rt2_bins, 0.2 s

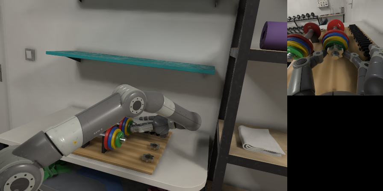R 650 -101 92, -12 94 -31, 98 7 -16, 52, tips 0 -38 176, 30 107 170, 0 37 178, -30 112 167. Base. Camera -299 -486 522, 91 34 -24, 37 -92 9

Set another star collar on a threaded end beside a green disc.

0 128 128 128 128 128 128 146 128 129 128 128 133 125 128 126 128 128 131 125 128 128 128
